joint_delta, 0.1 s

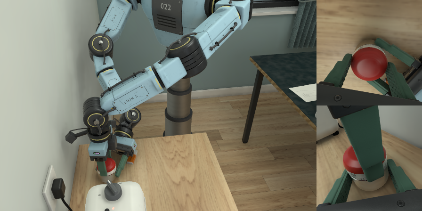R joints 61 -6 -122 57 -14 -51 -58, 561 94 19, 88 29 -38, 31 -95 0, 61. L joints 80 5 -115 43 102 -66 -17, 568 96 57, -1 1 -100, -82 -58 0, 61. Torso joints 455. Camera 933 608 713, -64 -51 -58, -61 79 -2

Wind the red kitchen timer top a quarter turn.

R500500500500500499500480 L499501504500495498456480
